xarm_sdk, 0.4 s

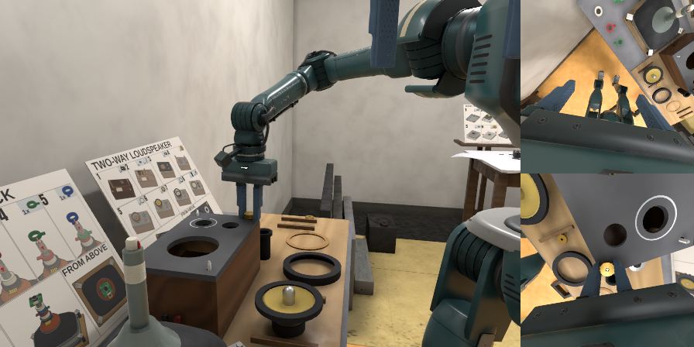R 366 -391 148, 1 0 -100, 71 -70 1, 23. L 401 114 444, 0 0 -100, 0 -100 0, 110. Base. Camera 630 328 417, -36 -90 -23, -93 38 -1
right.set_servo_cartesian([365.5, -390.6, 147.9, 179.5, -0.6, 45.2])
right.set_gripper_position(179)
left.set_servo_cartesian([401.3, 113.9, 444.4, 180.0, 0.0, 0.1])
left.set_gripper_position(850)
base.move(0.0, 0.0, 0.0)

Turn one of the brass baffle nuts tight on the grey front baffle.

right.set_servo_cartesian([366.2, -391.3, 147.9, 179.5, -0.6, 45.2])
right.set_gripper_position(298)
left.set_servo_cartesian([401.3, 113.5, 444.4, 180.0, 0.0, 0.1])
